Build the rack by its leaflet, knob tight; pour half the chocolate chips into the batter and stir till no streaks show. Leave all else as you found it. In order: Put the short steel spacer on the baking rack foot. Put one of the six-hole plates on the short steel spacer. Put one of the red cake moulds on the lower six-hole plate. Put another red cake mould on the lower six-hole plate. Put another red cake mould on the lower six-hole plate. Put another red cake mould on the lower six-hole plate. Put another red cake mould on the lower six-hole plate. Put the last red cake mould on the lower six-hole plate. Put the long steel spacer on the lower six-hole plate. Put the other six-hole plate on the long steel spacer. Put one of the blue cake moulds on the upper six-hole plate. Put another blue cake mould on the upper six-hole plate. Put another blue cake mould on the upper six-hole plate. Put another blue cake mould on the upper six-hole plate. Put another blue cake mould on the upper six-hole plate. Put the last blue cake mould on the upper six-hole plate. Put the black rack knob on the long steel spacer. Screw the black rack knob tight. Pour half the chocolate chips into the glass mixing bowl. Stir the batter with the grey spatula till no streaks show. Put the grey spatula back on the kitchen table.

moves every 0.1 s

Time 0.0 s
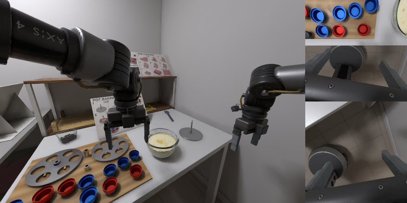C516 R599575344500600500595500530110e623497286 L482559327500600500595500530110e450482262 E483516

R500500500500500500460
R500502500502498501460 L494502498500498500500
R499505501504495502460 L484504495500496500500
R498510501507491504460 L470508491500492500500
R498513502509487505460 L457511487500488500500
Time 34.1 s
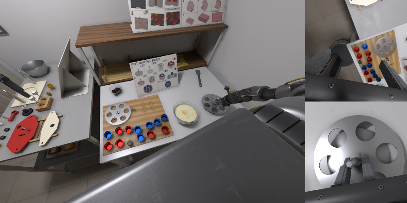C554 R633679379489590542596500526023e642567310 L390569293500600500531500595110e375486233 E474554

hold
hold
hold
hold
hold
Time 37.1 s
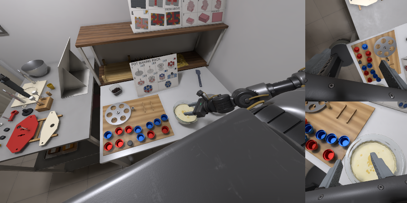C554 R555645339451581532550497586063e642551313 L391569293500600500531500595110e376486232 E474554

R460534475495487491500
R460536475495487490500
R459536475494487490500
R458535475495487490500
R460535475495487490500
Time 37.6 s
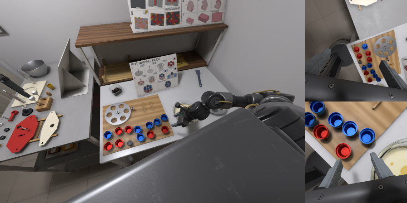C554 R535661327458590515531498595063e627593316 L390569293500600500531500595110e375486232 E474554

R467533479496489491500
R478528485497493494500
R489520491498496496500
hold
R499502499
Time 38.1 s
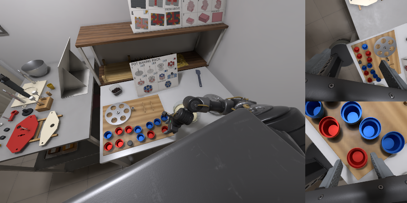C554 R525673320466594507519500598063e611608320 L390569293500600500531500595110e376486232 E474554

hold
R500500500
R500502500
R500508500
R500515501
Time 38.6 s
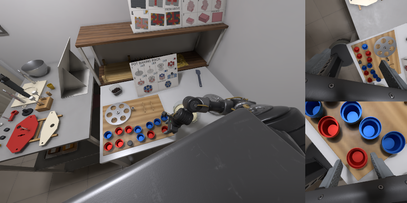C554 R525674320466594507519500598063e611609319 L391569293500600500531500595110e376486232 E474554

R500518501
R500517502500501501500
R500511501
R500505500
hold
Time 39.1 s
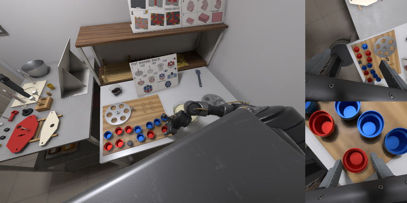C554 R525681321465594507520500598063e612611315 L390569293500600500531500595110e375486232 E474554

hold
hold
R500500500500500500477
hold
hold
hold
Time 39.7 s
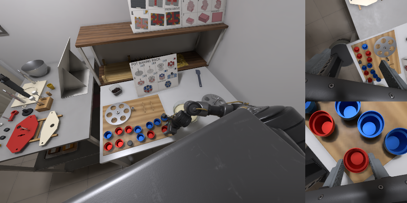C554 R525681321465593507520500598053e612611315 L390569293500600500531500595110e375486232 E474554

R500498500
R500487500
R501475501
R508462509500503500500
R517456518500507499500e508465530
